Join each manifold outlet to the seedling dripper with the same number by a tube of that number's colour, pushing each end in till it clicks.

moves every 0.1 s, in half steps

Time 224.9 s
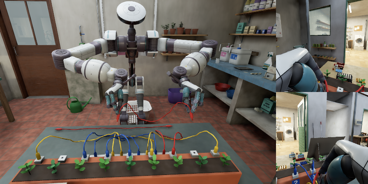C523 R478592405528577442439467427000t520549654i524569656m508555589e372542493 L569587399477577440432532566000t520453653i525431656m509446589e638527531

R540498414526504472500e544498474 L494498392525496530500
R538510412528504475500e550502473 L494506392526494526500
R534528413530504481500e560506471 L494516394528496520500
R529556423531502489500e568512470 L496530406531496511500
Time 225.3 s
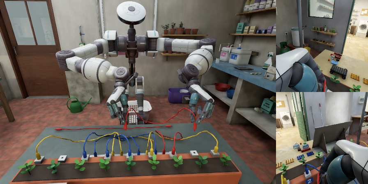C523 R486593390539580455434490425000t520549654i524569656m508555589e383542487 L567587380464580452427508568000t520453653i525431656m509446589e627523516

R524580438530502497500e570520474 L495546422530498503500
R516596456520500500500e559532483 L495552446520500500500
R510600475510500501500e543542492 L497558468510500499500
R503590490e526542500 L501552488
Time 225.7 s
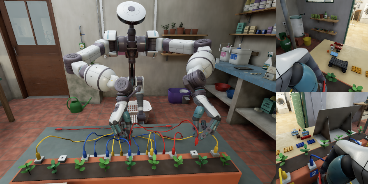C523 R491610378542586470433506426000t520549654i524569656m508555589e395548483 L566597366461586466426493567000t520453653i525431656m509446589e614525505

R502568498e516534503 L500538496
R496538500 L500518500
hold
R498502500 Lm500500499
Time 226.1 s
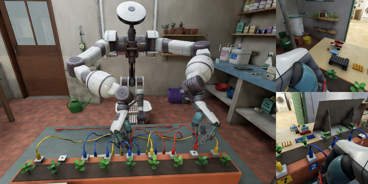C523 R491622377541586470433506426000t520549654i524569656m508555589e397552484 L566604365462586466426493567000t520453653i525431656m509446589e612527504

Rm500500499
hold
hold
R502506500498500500500 L500508500500500498500
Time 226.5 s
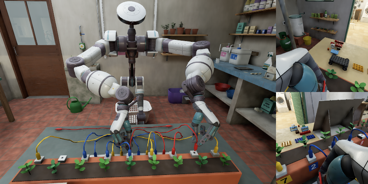C523 R491622378541586470433506426000t520549654i524569656m508555588e397553484 L566604365462586466426493567000t520453653i525431656m509446588e612527504

R502512502 L498514500
R502516502498500500500 L498518500500500498500
R500514500 L500514498
R500514500 L500512500
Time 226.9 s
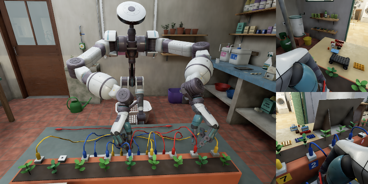C523 R491624378541586469433505426000t520549654i524569656m508555588e397554484 L566607365463587466426494567000t520453653i525431656m509446588e612529503

R500514500 L500510500
L498510500
hold
hold
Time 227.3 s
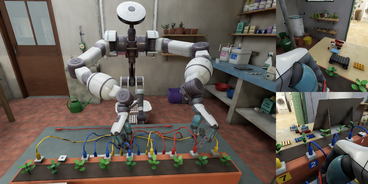C523 R491625378541586468433504426000t520549654i524569656m508555588e397555484 L566607365463586466426495567000t520453653i525431656m509446588e612530503

R500508498 L500508498
Rm500500501 Lm500500501
R500512496 L500512498
R500516496 L500516498
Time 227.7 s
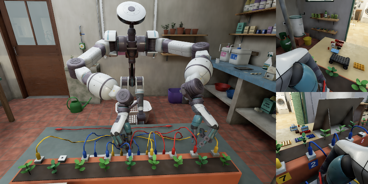C523 R491625378541586468433504426000t520549654i524569656m508554588e397555484 L566608365463586466426495567000t520453653i525431656m509446589e612530503

R500520496 L500520496
R502520496 L500522496
R502518496 L498518496
hold
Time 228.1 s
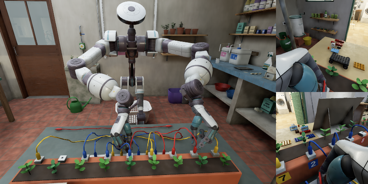C523 R491626378541586468433504426000t520549654i524569656m508554588e398556484 L566608365463586466426495567000t520453653i525431656m509446589e611531503

hold
hold
R500508496t502506498i501493498m500500501
R502500496t501501499i500498499m500500503e500490496 L497520494
R504498496507498505500t501494499i499505499m500500504 L497526494
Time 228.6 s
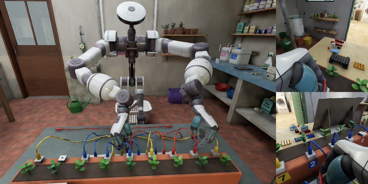C523 R491626378541586468433504426000t520548654i524569656m508554589e398555484 L566609365463586466426495567000t521453653i525431656m509446589e611531503

R507496493511498513500t501492499i499507499m500500504 L500532496
R509496491514498517500t502492500i499508500m500500503 L502538498
R509500493514498517500t501495500i500505500 L502544498
R505502493509498511500t501499500i500502500 L500548498
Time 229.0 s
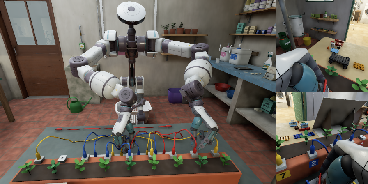C523 R492625378532592476434504425005t521540653i524576655m508554593e404552481 L566610364462586465426495567000t523453653i525431656m509446589e611532503

R501502494505500506500 L500554498e487514493
hold
L497542494
R501510492t499500500 L496524496
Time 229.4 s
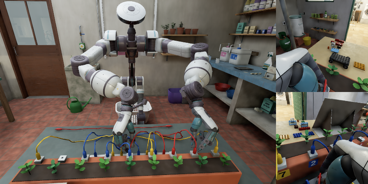C523 R492625378530593477434503425005t522540653i524576655m508554593e405551481 L566611365462586465426495567000t523455654i525431656m509446589e611532503

L496506496
L496498496
L496494498
Ri499499500 L496494498
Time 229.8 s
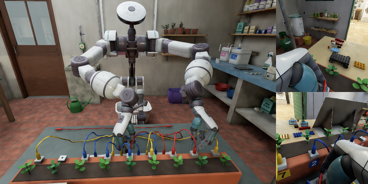C523 R492626377530593478434503425005t521540653i524576655m508554593e405551481 L566610365463586466426494567000t521454654i525432655m509446589e611531503

L496496498
Ri500499500
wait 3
R500504502
R500506502
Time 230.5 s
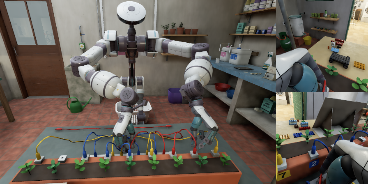C523 R492625377530593478434503425005t521540653i524576655m508554593e405551481 L566609365463587466426494567000t520453653i525432655m509446589e611531503

hold
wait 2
Ri500499500
Rt500504500i500496500
R500504500
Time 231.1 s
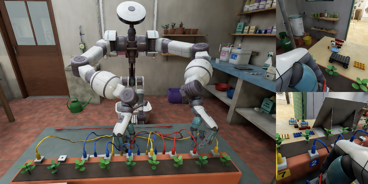C523 R492626377530593478434503425002t521542653i524574655m508554593e405551481 L566609365463587466426494567000t520453653i525432655m509446589e611531503

Ri500495500
Rt500503500i500495500
Rt500503500i500495500
Rt500503500
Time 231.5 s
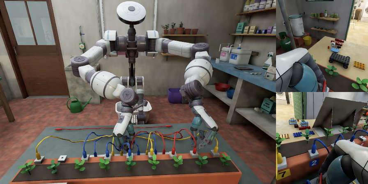C523 R492626377530593478434503425000t521545653i524569655m508554593e405551481 L566609365463587466426494567000t520453653i525432655m509446589e611531503

Rt500504501i500501500
R500502500t500504500
Rt500501500i500497500
Rt501506498i502490498m500500498
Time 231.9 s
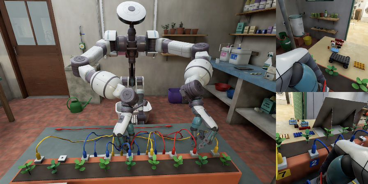C523 R492626377530593478434503425000t521546654i524570656m508554593e405551481 L566609365463587466426494567000t520453653i525432655m509446589e611531503

Ri502489497m500500497
Rt501507498i502490497m500500497
Rm500500498
Rt500507498
Rm500500499
R502504498
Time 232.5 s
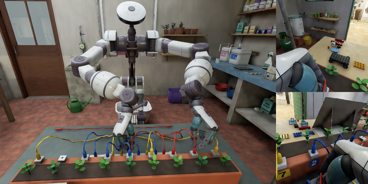C523 R492626377530593478434503425000t522546654i525568656m508554590e405551481 L566609365463587466426494567000t520453653i525432655m509446589e611531503

R502510498
R500516498
hold
hold
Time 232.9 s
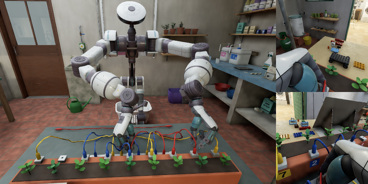C523 R492626377530593477434503425000t522546654i525567656m508554589e406552481 L566609365463587466426494567000t520452653i525432655m509446589e611531503

hold
R500514500 L500500498
hold
R496516500
R494518501
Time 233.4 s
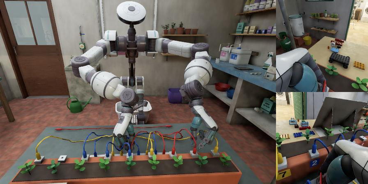C523 R492626377530593477434503425000t522546654i525567656m508554589e406552481 L566609365463587466426494567000t520452653i525432655m509446589e611531503

R494524501
R496530500
R496536498
R498538498
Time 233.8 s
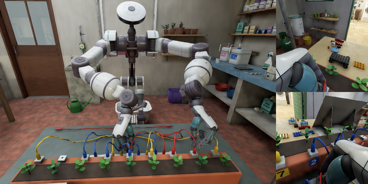C523 R491628377530592477434503425000t522546654i525567656m508554589e405553481 L566609365463586466426495567000t520452653i525432655m509446589e611531503

R498540500e508512499
R498546500e508512499
R498546500
R498544500
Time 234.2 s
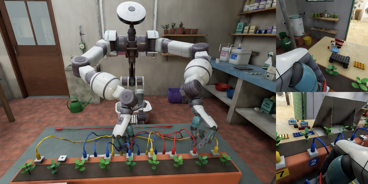C523 R491628377530592476434502425000t523545654i526567656m508554589e405552481 L566609365463586466426495567000t520451653i525432656m509446589e611531503

R500528500
R502510500
R502502500
R502498502
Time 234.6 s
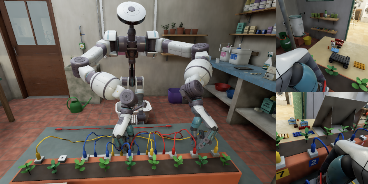C523 R491628377530593477434503425000t522545654i525567656m508554589e405552481 L566609365463587466426494567000t520451653i525432655m509446589e611531503

R502498502
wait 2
Rt500507498i501493498 Lt502495499i501506498
R500500500t500502499i500499499m500500502 Lt502500500i500501499m500500502
Rt500498499i499505499m500500503 Lt501505500i499496499m500500503
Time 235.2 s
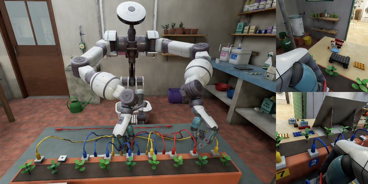C523 R492627377530593478434503425000t522546654i525568656m508554589e405552481 L566609365463587466426494567000t520452653i525432655m509446589e611531503

Rt500496499i499507499m500500504 Lt502506500i499494500m500500504
Rt500496500i499507499 Lt502507500i499493500
Ri499506500 Lt501504500i500496500
Ri499504500m500501501 Li500499500
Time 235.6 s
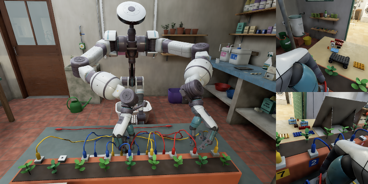C523 R492627377530593478434503425003t521542653i524575654m508554593e405552481 L566609365463586466426494567003t522459653i524425655m509446593e611531503

hold
Rt500501500
Rt500501500
R498496502i500499501 L502496502
R494486505 L507486505
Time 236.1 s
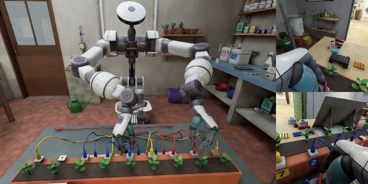C523 R491627377530593478434503425004t521542653i524577655m508555594e405552481 L566609365463587466426494567003t522459653i524426655m509446593e611531503

R487468509i500498500m500499500e476478502 L511470515e521476514
R475452516e462470503 L519452528e534466525
R460440526503498506500e450460506 L520444542503502492500e537460529
R445436535506492518500m500500499e447452509 L511450551508508479500e528456524
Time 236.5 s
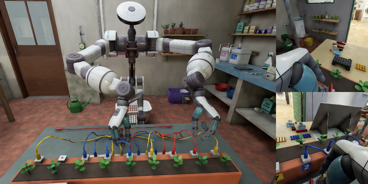C523 R486618380529593478434503425002t521542653i524575655m509554594e398546482 L569601370464587467426496567003t522459653i524426655m509446593e617525507

R433442540506488526500e445446511 L499460556511512469500e518454516
R422452543509486531500e443448513 L491470559513514465500e509456513
R416464546509486533500e443452517 L486482566515514465500e507460509
R414468548509486531500e442456521 L482488570515514465500e503464506
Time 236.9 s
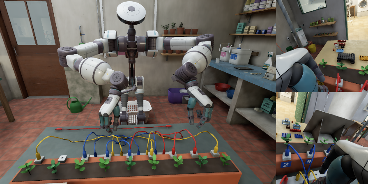C523 R468607390508598484442492419002t521542653i524575655m509554593e386536485 L568594384486596477434508575003t522459653i524426655m509446593e620516510

R412474550509488529500e442460523 L479494574515514465500e500466504
R410480550509488529500e442464527 L475502577513514463500e498470500
R410488550509488529500e442470529 L473510579513514463500e491474495
R408490548509488529500e443472533 L471514579515514463500e487476491
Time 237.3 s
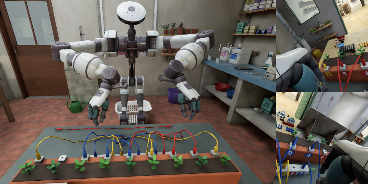C523 R452603400492599488451485414002t521542653i524575655m509554593e373528490 L565594399506599484443516581003t522459653i524426655m509446593e621510511

R408498550509490529500e443476535 L469520581515514465500e481480486
R408498550506490528500e445476537 L467522579515514465500e476482482
R408504550506488528500e445480539 L469530579515512463500e470488477
R408506550508488527500e445484541 L469534577515512463500e463492471
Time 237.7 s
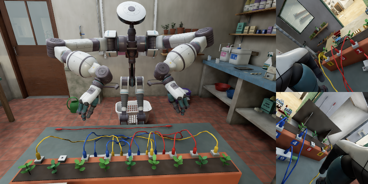C523 R432603410473596490461480410002t521542653i524575655m509554593e361524498 L560598415529595491456522587003t522459653i524426655m509446593e617507508

R408512550508490527500e449488541 L469540575515514463500e459494468
R410514548507490530500e451492541 L470544573515514463500e453500464
R412518548507488530500e456494542 L472546569515512463500e446504459
R412526550509488529500e458498542 L474550565515512465500e440512457
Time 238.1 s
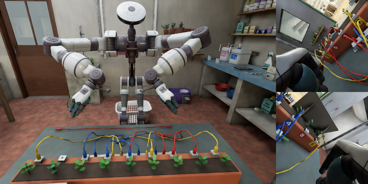C523 R410606422453588492475478406002t521542653i524575655m509554593e351522507 L555607432555584496472523593003t522459653i524426655m509446593e608506502

R412530550509488531500e460500542 L475554558513512465500e436518456
R414538550509486533500e465504537 L477560554513514463500e432526454
R418544546507486534500e471508533 L480564550513514463500e428534454
R424550543507486534500e474516528 L484568544513512465500e426540458
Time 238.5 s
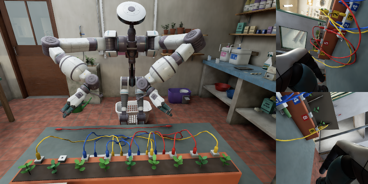C523 R394612430437577491487478403002t521542653i524575655m509554593e343522515 L552617442572569496485521597003t522459653i524426655m509446593e595511493

R431556540509486533500e478538528 L487574535513512467500e426548462
R441564535509486535500e484550522 L489580529511510471500e429558466
R451574531507488534500e491562517 L492582521508508479500e442562475
R462582524507488530500e501560508 L495574512505504490500e463556485
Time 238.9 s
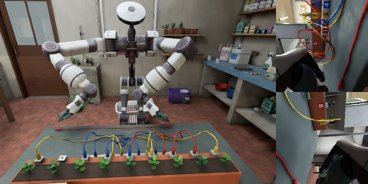C523 R379626438420558488503483401003t521542653i524575655m509554593e340532520 L550634448585553495497515599003t522459653i524426655m509446593e581522486

R471580517504492520500e503560508 L500550504
R485572509501496510500e506554503 L500526504
R494548505
R498522502500498500500
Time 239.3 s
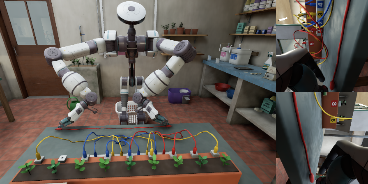C523 R376639440416553486507485401003t521542653i524575655m509554593e341542521 L550639449585552495497514599003t522459653i524426655m509446593e578527485

hold
hold
R502500500
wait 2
R502498500
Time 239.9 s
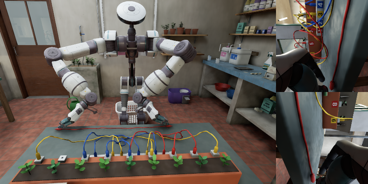C523 R376639440416553486507485401003t521542653i524575655m509554593e341542521 L550639449585553495497514599003t522459653i524426655m509446593e578527485

R502496500
hold
hold
hold
R502518498 L496518498
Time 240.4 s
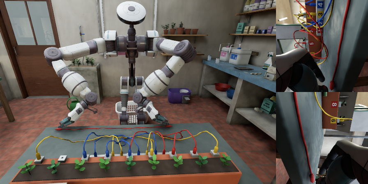C523 R376638440416553486507485401003t521542653i524575655m509554593e341542521 L550639449585553495497514599003t522459653i524426655m509446593e578527485

R504536498 L492536497
R504540498 L492542499
R502528498 L496528498
R500514500 L500514500
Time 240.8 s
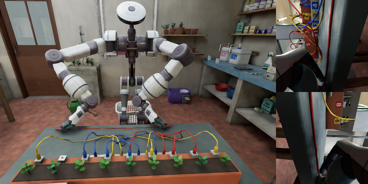C523 R377645439416553486507485401002t520542653i524575655m509554593e343546519 L549645448585552495497514599003t520459653i524426655m509446593e576533485

R500506502 Lt502500501
Rt503499500
Rt504498500 Lt504501501
Rt503501500i500499500 L502504500t504499501i500502500
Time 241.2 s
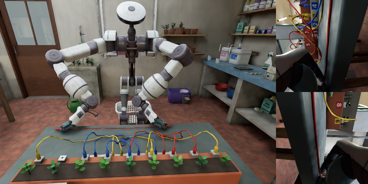C523 R377645440416553486507485401002t519543653i524575655m509554593e343546519 L548646449585552495497514599001t518457653i524426655m509446593e576534485

R498506500t503504500i501496500 L502506500t503496500i500505500
R500508500t503504501 Lt503495500
Ri500495500e503498494 Lt504494500i501505500
Rt503505500i500494500 Lt503495500i501507500
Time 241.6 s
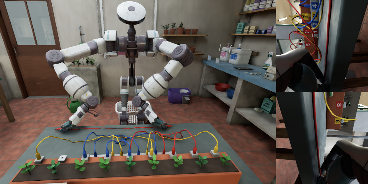C523 R377645440416553486507485401000t518544653i524573655m509554593e344546518 L548646449585552495497515599000t518455653i524428656m509446593e576534485

Rt504506500i501493500 Lt503499500i500503499
R498506500t504503499 Lt503494498i501508497m500500498
R498500500t504508498i502490497m500500499 L504498500t504492498i502510497m500500497e498492498
R496490500t504509498i502489497m500500498 L502488500
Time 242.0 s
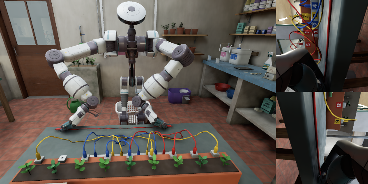C523 R377645440416553485507484401000t519547653i524571657m509554593e344546518 L549646449585552495497515599000t519453653i524429656m509446592e576533485

R498472498m500500497 L502470500m500500498
R498460500i501491497 L502458500t502492498
R500468502m500500498 L502470500m500500499
L500490502m500500499
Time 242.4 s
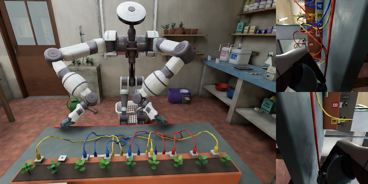C523 R377640439416553486507485401000t520549654i525569656m509554590e341543520 L549640449585553495497515599000t520453653i525432656m509445590e578528485

Rm500500499 Lm500500498
Rm500500499
L502500498
hold
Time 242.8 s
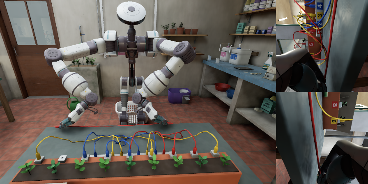C523 R377639439416553486507485401000t520549654i524569656m509554589e341543520 L549639449585553495497514599000t520453653i525432656m509445588e578529485

R498500502
L502500500
hold
hold
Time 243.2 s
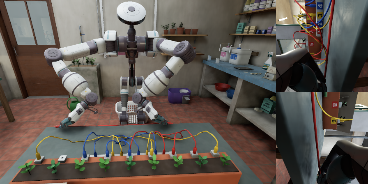C523 R377639440416553486507485401000t520549654i524569656m509554588e341543521 L549639448585553495497514599000t520453653i525432656m509445588e578528485

R498500500
hold
Lm500500501
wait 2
Rm500500501
R500488500 L502488502
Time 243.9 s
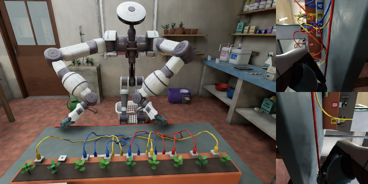C523 R377639440416553486507485401000t520549654i524569656m509554589e341543521 L549639448585553495497514599000t520453653i525432656m509445589e578528485

R500464502500500498500e491478507 L500464502e506470501
R502434504495500494500e480466520 L496436504494500505500e516450505
R505414510487500489500e469464535 L495414509487498509500e527442512
R505416514479502486500e466472543 L493416515479498514500e533452515
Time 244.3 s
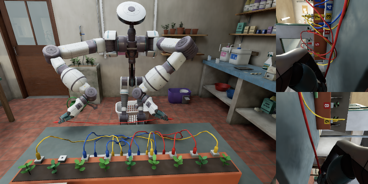C523 R378628440419556483507481402000t520549654i524569656m509554589e337538525 L548628449583555493496518598000t520453653i525432656m509445589e582520486

R505432516472500482500e468484543 L491430515471500517500e528468516
R505452514470500481500e472494543 L491452513467500517500
R505460512470498477500e474498545 L489464511466500519500
R505460510470498475500e474498547 L483466508468502523500
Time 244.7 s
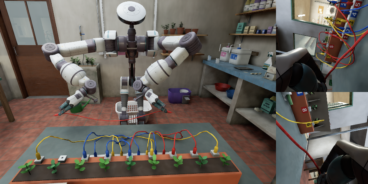C523 R379616443427563471503461408000t520549654i524569656m509554589e331535534 L546616451575563480492539592000t520453653i525432656m509445589e588515489

R507458509470498475500e476498544 L475466508468504525500
R511452509470498475500e480494540 L466462507468504525500e486478495
R515450507472496474500e481492538 L460462506468502523500e446448481
R512452503473496472500e481492540 L458462502470504525500e440442481
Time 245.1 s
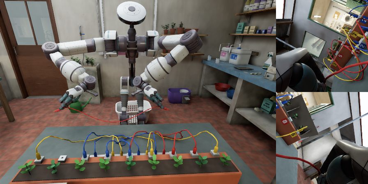C523 R382606444440567456495443418000t520549654i524569656m509554589e326534543 L539609452563569463486557581000t520453653i525432656m509445589e585510489

R508462501475494470500e481494540 L460470500474504528500e465464493
R510466497477494470500 L463476495477504530500e492488499
R513466491479494470500 L465480491477506530500e502502500
R518470482479494468500 L461480485477506532500e502506500
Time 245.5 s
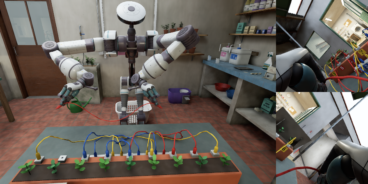C523 R385600443455570445486433427000t520549654i524569656m509554589e323532550 L531604451548572450477565572000t520453653i525432656m509445589e581506488

R518474476481494466500 L456482480479506532500e502512500
R521476466483494465500 L447480471481506534500e504512500
R524478458487494465500 L438482463485508535500e510520501
R530478449491492463500 L432482454487508537500e524544504
